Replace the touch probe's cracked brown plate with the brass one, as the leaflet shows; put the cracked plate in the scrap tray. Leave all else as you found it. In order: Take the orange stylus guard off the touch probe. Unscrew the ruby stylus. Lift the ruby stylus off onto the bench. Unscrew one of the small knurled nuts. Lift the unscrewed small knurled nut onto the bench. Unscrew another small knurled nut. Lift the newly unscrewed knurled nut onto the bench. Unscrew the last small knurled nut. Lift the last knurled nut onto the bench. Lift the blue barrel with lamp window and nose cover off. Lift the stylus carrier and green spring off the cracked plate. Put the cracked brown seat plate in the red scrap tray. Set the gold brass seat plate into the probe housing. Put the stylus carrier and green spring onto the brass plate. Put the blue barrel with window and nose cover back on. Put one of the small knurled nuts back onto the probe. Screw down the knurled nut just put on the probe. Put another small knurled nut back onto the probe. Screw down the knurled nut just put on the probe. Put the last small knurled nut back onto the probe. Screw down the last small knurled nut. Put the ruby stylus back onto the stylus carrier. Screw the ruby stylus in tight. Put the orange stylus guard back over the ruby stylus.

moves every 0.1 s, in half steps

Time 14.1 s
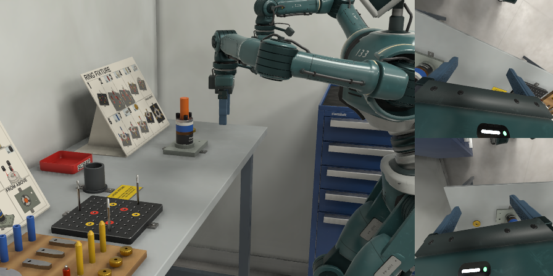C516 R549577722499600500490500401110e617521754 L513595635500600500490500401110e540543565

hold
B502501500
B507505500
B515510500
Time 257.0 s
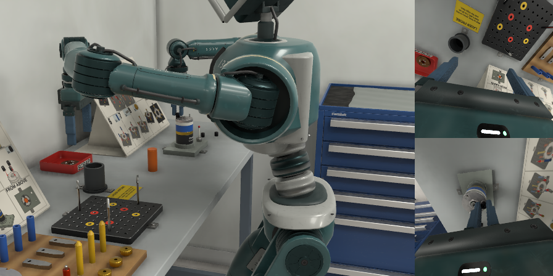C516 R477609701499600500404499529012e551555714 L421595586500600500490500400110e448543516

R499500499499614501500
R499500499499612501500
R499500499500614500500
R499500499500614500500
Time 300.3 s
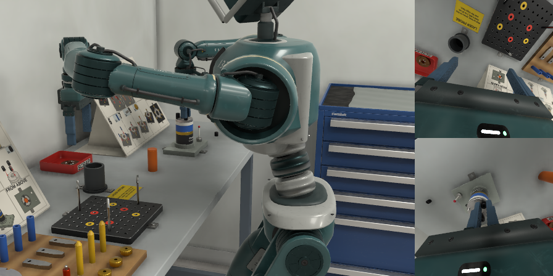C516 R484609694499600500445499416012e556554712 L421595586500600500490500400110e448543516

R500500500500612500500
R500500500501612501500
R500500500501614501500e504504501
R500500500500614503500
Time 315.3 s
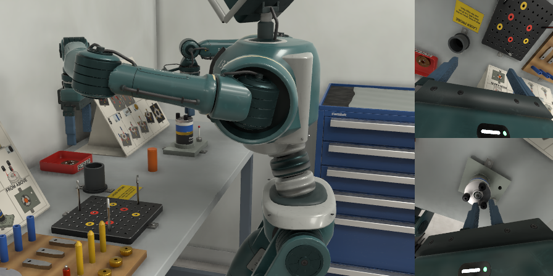C516 R486609704499600500453500588023e561555711 L421595586500600500490500400110e448543516

R500500500500390500500
R500500500500390500500e500502500
R500500500501390499500
R500500500500388497500
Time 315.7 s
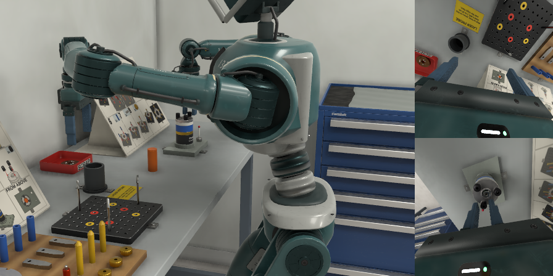C516 R487609704499600500404499527023e561555711 L421595586500600500490500400110e448543516

R500500500499388499500e499504501
R500500500499388499500
R500500500500390500500
R500500500500390500500
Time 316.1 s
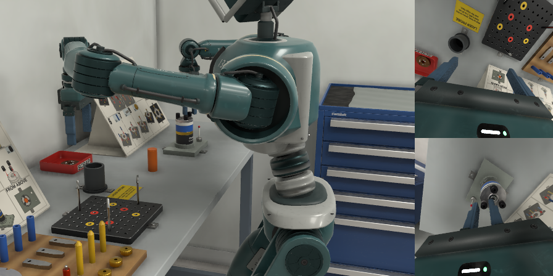C516 R486609704499600500414499448023e561555711 L421595586500600500490500400110e448543516

R500500500500388500500e500504500
R500500500500388500500
R500500500500396497500
R500500500500434497500
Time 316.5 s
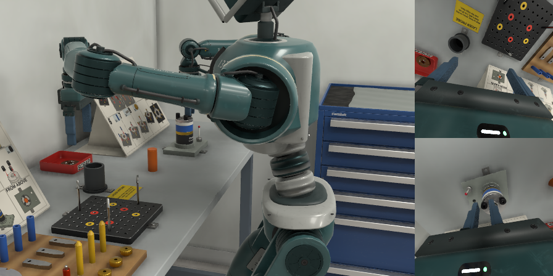C516 R487609704500600500473500404023e561556711 L421595586500600500490500400110e448543516

R500500500500476500500
hold
R500500500500500500500
R500500500500500500477
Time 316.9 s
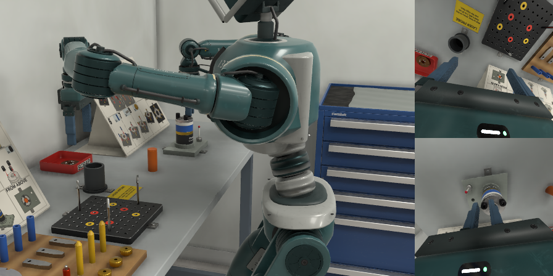C516 R486609704499600500478499402022e561555711 L421595586500600500490500400110e448543516

hold
hold
hold
R500500500500508500500
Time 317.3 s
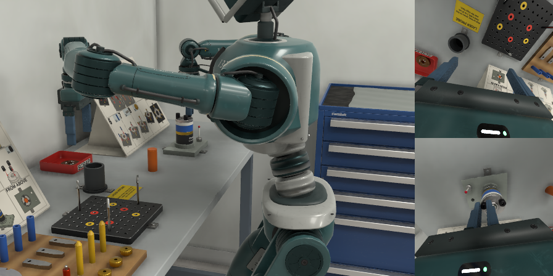C516 R486609703499600499477499403013e561555711 L421595586500600500490500400110e448543516

R500500500500546500500
R500500500500588500500e499506501
R501500501500608500500
R501500501501612501500
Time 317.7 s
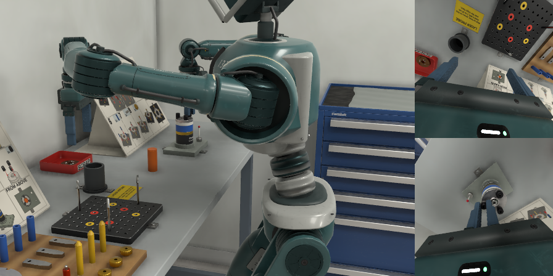C516 R486609703499600499425499434012e561556711 L421595586500600500490500400110e448543516

R501500501501614501500
R501500501500614500500
R500500500500614500500e499504501
R500500500501614501500
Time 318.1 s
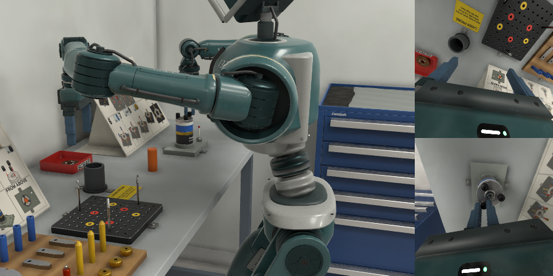C516 R486609703499600499401499512012e561555711 L421595586500600500490500400110e448543516

R501500501501612501500
R501500501500612500500
R501500501500614500500e500500500
R501500501501614501500
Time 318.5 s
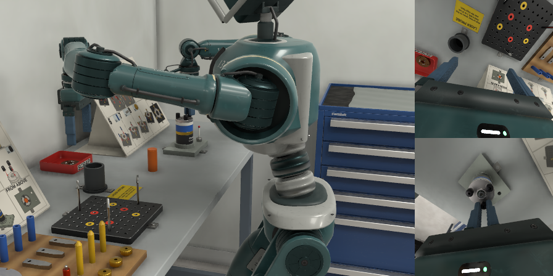C516 R486609703499600499441500581012e561555711 L421595586500600500490500400110e448543516

R501498501501614501500
R501498501501614501500e500502500
R501498501501614501500
R501498501501612501500
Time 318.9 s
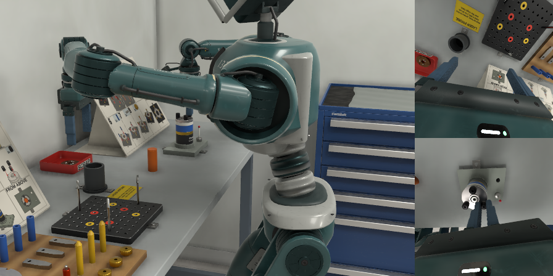C516 R486609703499600499520501598012e561555711 L421595586500600500490500400110e448543516

R501498501501612501500
R501498501500614500500e499506501
R501498501500614500500
R500498500500614500500
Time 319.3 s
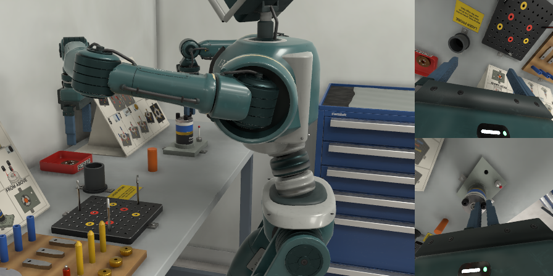C516 R486609703499600499586501552012e561556711 L421595586500600500490500400110e448543516

R500498500500614500500
R501498501501614501500
R501498501501614501500e500504500
R501498501500614500500
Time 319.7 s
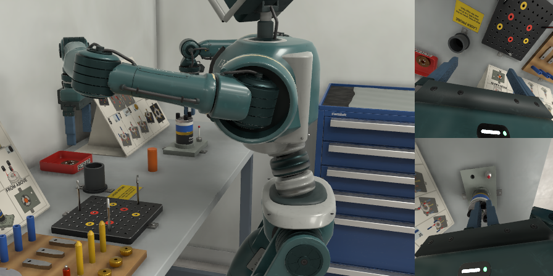C516 R486609703499600499596501471012e561555711 L421595586500600500490500400110e448543516

R500498500500614500500
R500498500500604500510
R500498500500568500500
hold
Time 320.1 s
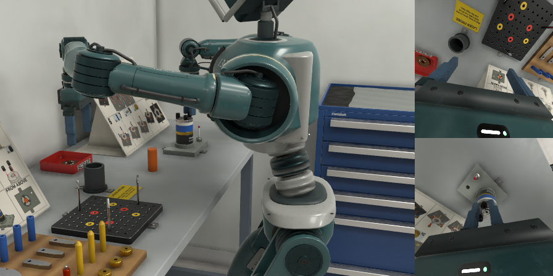C516 R487609704499600499562500422022e561554711 L421595586500600500490500400110e448543516

hold
R500502500500492500500
R500500500500454500500
R500500500501414499500e499508501
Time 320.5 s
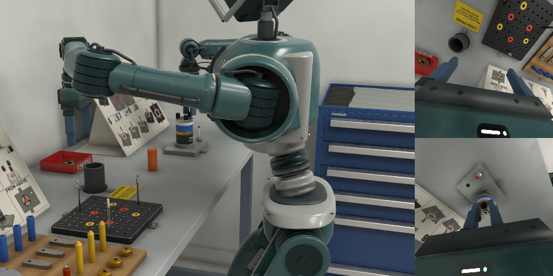C516 R486609704499600499578500437022e561554711 L421595586500600500490500400110e448543516

R500500500501392499500
R500500500500388500500
R500500500499388499500
R500500500499388499500
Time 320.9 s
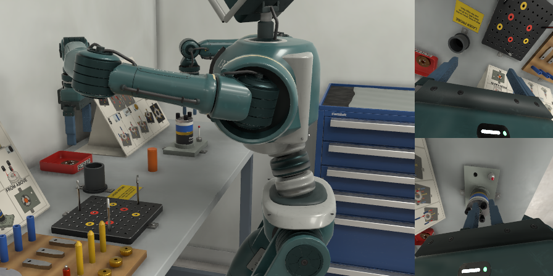C516 R487609704499600500599501513022e561555711 L421595586500600500490500400110e448543516

R500500500500388500500e500504500
R500500500500388500500
R500500500500388500500
R500500500500388500500
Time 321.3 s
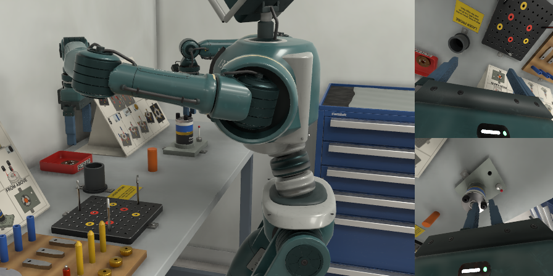C516 R486609704499600500558501581022e561555711 L421595586500600500490500400110e448543516

R500500500500388500500e500504500
R500500500500388500500
R500500500499388499500
R500500500500388497500
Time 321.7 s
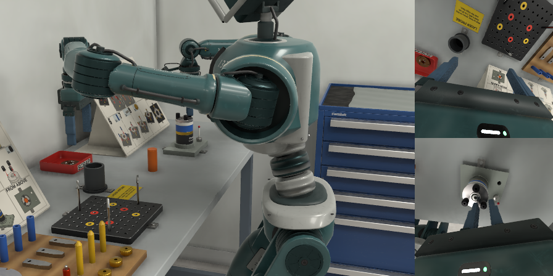C516 R487609704499600499480501598022e561555711 L421595586500600500490500400110e448543516

R500500500501388499500e501506501
R500500500500388500500
R500500500499388499500
R500500500499388499500
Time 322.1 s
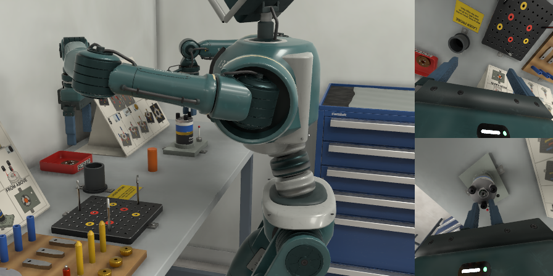C516 R487609704499600500415500552022e561555711 L421595586500600500490500400110e448543516

R500500500500388500500e500504500
R501500501500388500500
R500500500499388499500
R500500500499388499500
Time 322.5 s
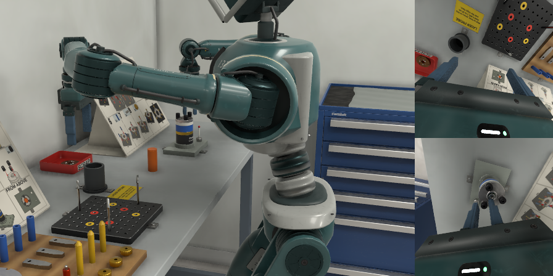C516 R487609704499600499404499473022e561555711 L421595586500600500490500400110e448543516

R500500500500388500500e500504500
R500500500500388500500
R500500500500388500500
R500500500500396497500
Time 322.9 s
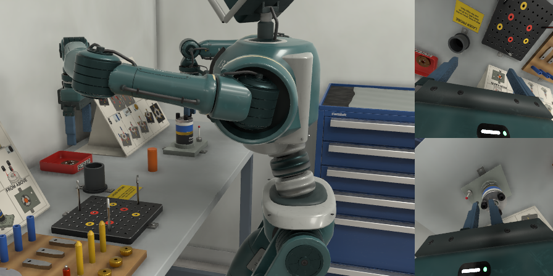C516 R487609704499600499454499411022e561556711 L421595586500600500490500400110e448543516

R500500500501434499500
R500500500500474500500
hold
R500500500
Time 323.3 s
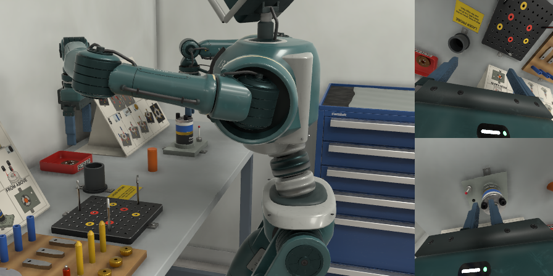C516 R487609704499600500473499404022e561555711 L421595586500600500490500400110e448543516

R500500500500502500477
hold
hold
hold
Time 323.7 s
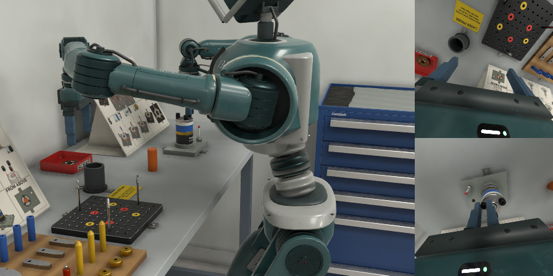C516 R487609703499600500472499404013e561555711 L421595586500600500490500400110e448543516

R500500500500508500500
R500500500500546500500e501508501
R500500500500588500500
R500500500501608501500
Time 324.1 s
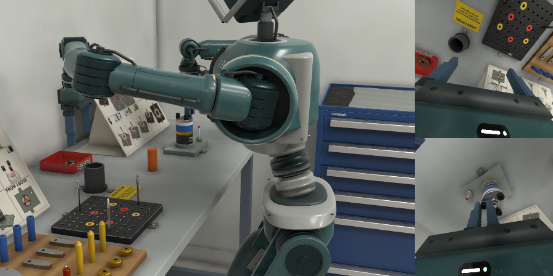C516 R487609703499600499435499424012e561556711 L421595586500600500490500400110e448543516

R501500501501612501500
R501500501501614501500
R501500501500614500500e499506501
R501500501500612500500
